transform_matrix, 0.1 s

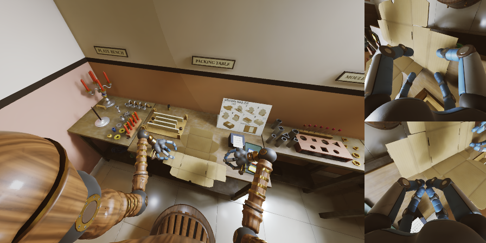R 552 -208 897, 13 55 -82, 86 35 37, 10, tips 0 -15 179, 15 0 179, 0 15 179, -15 0 179. L 537 225 824, 3 -67 -74, -73 49 -47, 85, tips 0 51 178, 54 0 179, 0 -53 179, -53 0 178. Base. Camera 106 18 1755, 64 16 -75, 24 -97 0
right matrix: -0.493 0.861 0.129 0.552 0.756 0.350 0.554 -0.208 0.432 0.370 -0.823 0.897; gripper: 0.010; thumb: 0.000 -0.015 0.179; index: 0.015 0.000 0.179; middle: 0.000 0.015 0.179; ring: -0.015 0.000 0.179
left matrix: -0.681 -0.732 0.026 0.537 -0.552 0.490 -0.675 0.225 0.481 -0.474 -0.738 0.824; gripper: 0.085; thumb: 0.000 0.051 0.178; index: 0.054 0.000 0.179; middle: 0.000 -0.053 0.179; ring: -0.053 0.000 0.178
base: 0.000 0.000 0.000

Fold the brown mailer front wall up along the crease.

right matrix: -0.565 0.819 0.098 0.501 0.740 0.451 0.500 -0.202 0.365 0.355 -0.861 0.878; middle: 0.000 0.014 0.179
left matrix: -0.680 -0.733 0.028 0.536 -0.541 0.476 -0.694 0.221 0.495 -0.487 -0.720 0.810; gripper: 0.104; thumb: 0.000 0.070 0.181; index: 0.054 0.000 0.178; ring: -0.088 0.002 0.180
